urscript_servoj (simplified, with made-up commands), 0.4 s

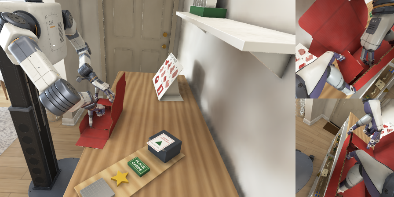R joints 55 35 -117 112 16 -29 36, 287 -17 835, 1 2 -100, 21 98 2, 96, tips 15 -12 123, 23 104 125, 7 105 125, -10 40 67, -22 40 60. L joints 4 49 -67 130 -22 -61 67, 316 117 897, 16 -4 -99, -94 31 -17, 96, tips 17 11 122, 24 -103 125, 5 -105 125, -10 -40 66, -21 -39 60. Torso joints 857. Camera 574 -954 1485, 2 89 -46, 100 1 6
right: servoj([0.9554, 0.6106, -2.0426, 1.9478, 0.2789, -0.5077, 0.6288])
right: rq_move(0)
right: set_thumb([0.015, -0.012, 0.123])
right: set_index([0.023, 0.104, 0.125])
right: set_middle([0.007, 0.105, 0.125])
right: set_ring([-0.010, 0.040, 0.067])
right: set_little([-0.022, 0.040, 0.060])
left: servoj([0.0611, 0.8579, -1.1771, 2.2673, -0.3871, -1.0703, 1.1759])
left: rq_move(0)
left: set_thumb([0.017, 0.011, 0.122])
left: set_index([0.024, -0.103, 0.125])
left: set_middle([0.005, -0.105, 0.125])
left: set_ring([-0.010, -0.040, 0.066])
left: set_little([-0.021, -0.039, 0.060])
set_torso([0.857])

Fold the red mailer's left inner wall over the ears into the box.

right: servoj([0.9656, 0.5953, -2.0547, 1.9349, 0.3062, -0.5200, 0.6286])
right: set_index([0.024, 0.107, 0.124])
right: set_middle([0.006, 0.108, 0.126])
left: servoj([0.1489, 0.8435, -1.1926, 2.2299, -0.1975, -1.0553, 1.0726])
left: rq_move(6)
left: set_thumb([0.017, 0.009, 0.123])
left: set_index([0.024, -0.106, 0.124])
left: set_middle([0.010, -0.096, 0.127])
left: set_little([-0.021, -0.039, 0.059])
set_torso([0.856])
